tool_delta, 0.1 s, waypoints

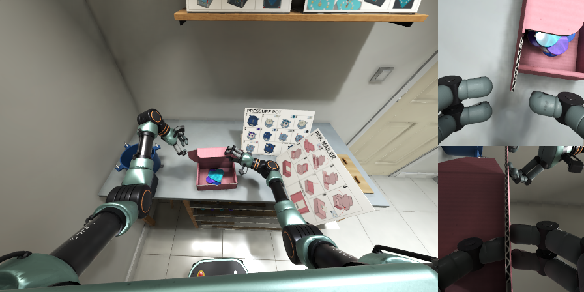R 30 578 477, -90 -7 43, 1 -99 -14, 0, tips 0 -9 129, 12 5 131, -12 5 130. L -172 575 498, 46 88 10, 15 4 -99, 29, tips 0 23 130, 12 -23 131, -12 -23 130. Base. Head -3 48. Camera 1580, 0 75 67, 100 0 0

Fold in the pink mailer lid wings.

R498504501512500520500t500512492i500487492m500490494 L500500500500500500501t500500500i500500500m500500500 B500501500 E504500
